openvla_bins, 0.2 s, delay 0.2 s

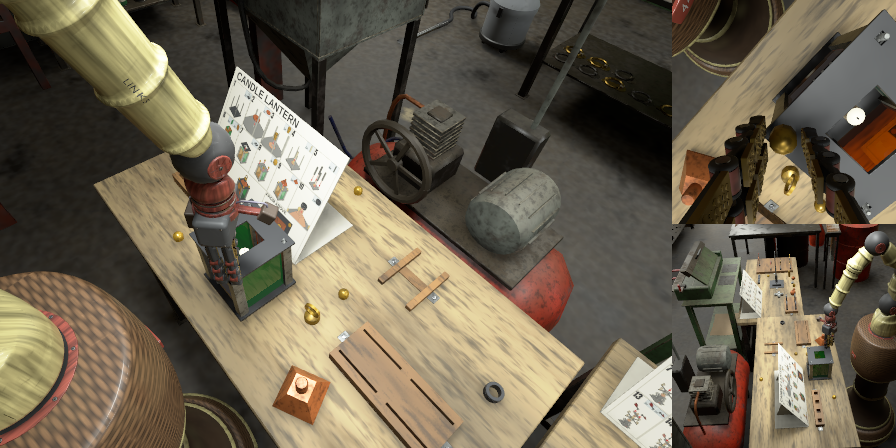R -192 77 762, -6 62 78, 4 -78 62, 31. Camera 863, 6 -61 -79

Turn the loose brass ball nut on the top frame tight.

128 128 128 128 126 122 39
